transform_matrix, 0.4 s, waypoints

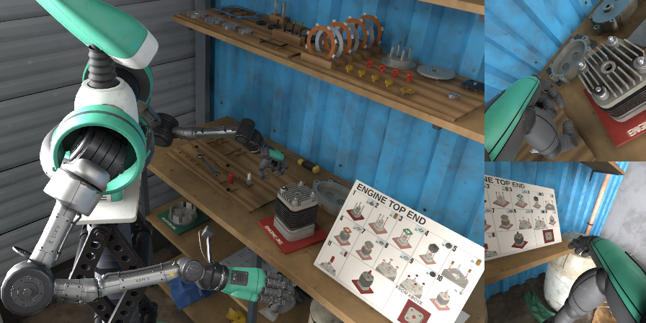R 383 -293 165, 51 29 -81, 84 -38 39, 96, tips 15 -21 118, 21 115 119, 4 116 120, -12 116 116, -28 111 97. L 486 191 172, 0 2 -100, -95 -32 -1, 11, tips 18 -28 107, 18 -66 108, 6 -44 74, -10 -40 66, -21 -39 60. Base. Camera 184 -1098 1038, 13 84 -52, 99 -12 5
right matrix: 0.195 0.840 0.506 0.383 0.880 -0.377 0.288 -0.293 0.433 0.389 -0.813 0.165; gripper: 0.096; thumb: 0.015 -0.021 0.118; index: 0.021 0.115 0.119; middle: 0.004 0.116 0.120; ring: -0.012 0.116 0.116; little: -0.028 0.111 0.097
left matrix: 0.324 -0.946 0.002 0.486 -0.946 -0.324 0.018 0.191 -0.017 -0.008 -1.000 0.172; gripper: 0.011; thumb: 0.018 -0.028 0.107; index: 0.018 -0.066 0.108; middle: 0.006 -0.044 0.074; ring: -0.010 -0.040 0.066; little: -0.021 -0.039 0.060
base: 0.000 0.000 0.000

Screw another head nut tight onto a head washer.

right matrix: 0.195 0.840 0.506 0.383 0.881 -0.377 0.287 -0.293 0.432 0.390 -0.813 0.165; ring: -0.012 0.115 0.117; little: -0.028 0.113 0.096
left matrix: 0.737 -0.676 -0.007 0.420 -0.675 -0.737 0.017 0.322 -0.017 -0.008 -1.000 0.141
base: 0.000 0.000 0.001
